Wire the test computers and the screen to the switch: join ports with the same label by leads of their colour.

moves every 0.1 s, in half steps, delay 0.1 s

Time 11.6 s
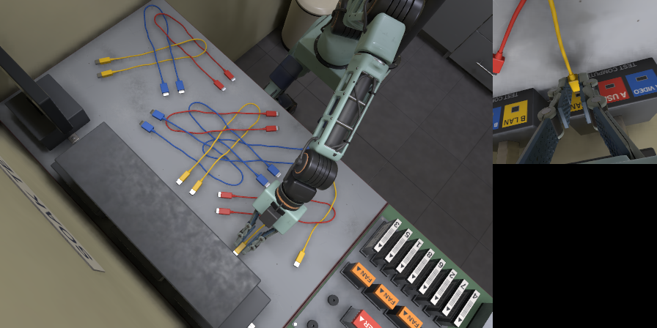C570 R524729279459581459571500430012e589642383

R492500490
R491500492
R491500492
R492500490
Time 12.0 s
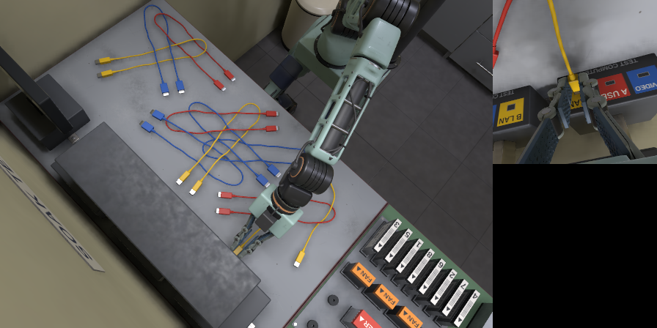C570 R522730277460582459571500430012e587644382

hold
hold
R498498496499498502500
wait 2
R492500490496500502500
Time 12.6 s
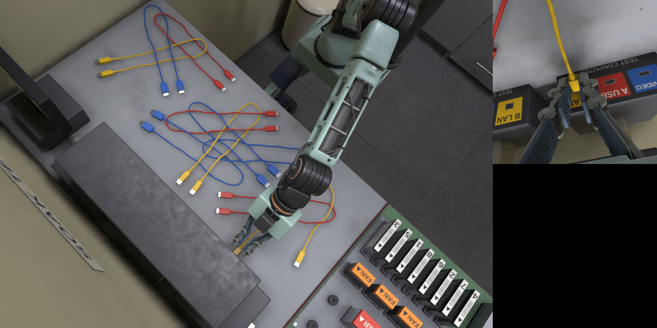C570 R522730277459582459572500430012e586645381

R487500484495500504500
R482500481
R479500477494498506500
hold
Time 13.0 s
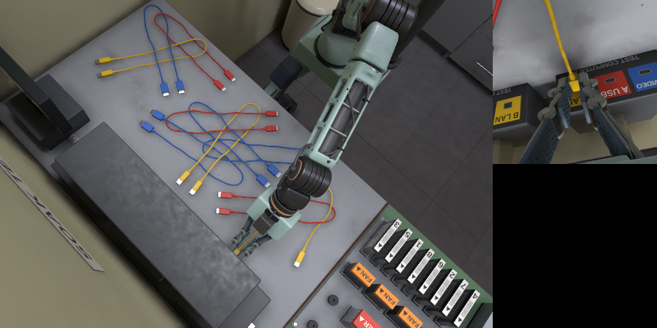C570 R521730276459581459571500430012e586646380

hold
R489498488496498502500
R494498494497498501500
R498498496498500499500
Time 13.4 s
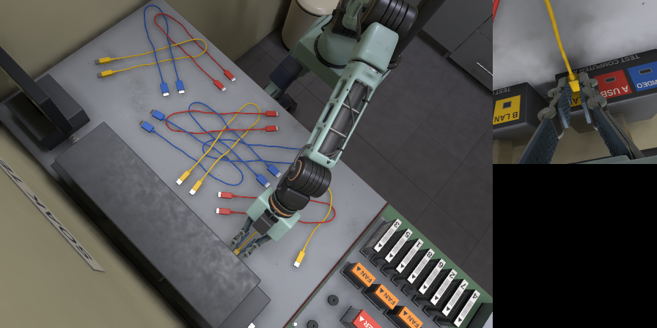C570 R521730276458581458571500430012e586646380

R500498500500500500500
R502498501
hold
hold
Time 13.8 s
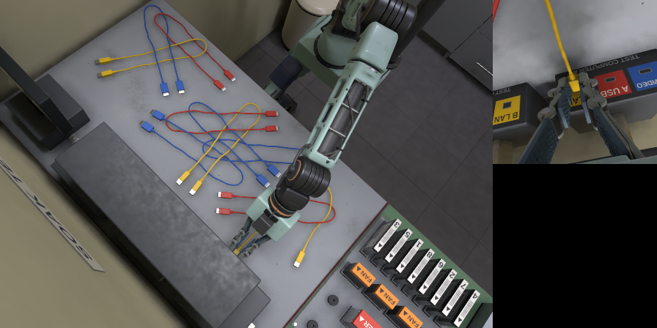C570 R521730276459581458571500430012e586645380

R502498501500500500511
hold
hold
hold
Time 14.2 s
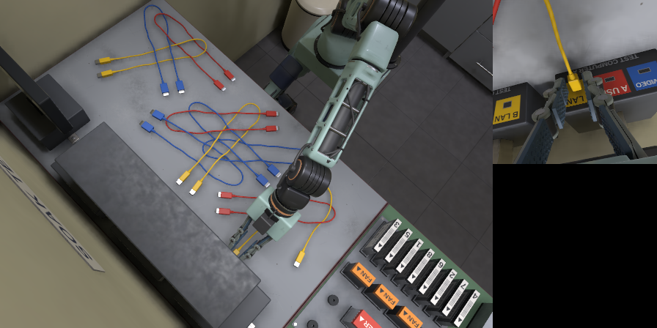C570 R521730276459581458571500430024e586645380

R502496501
R506490506
R509480516500504500500
R511470531500514500500
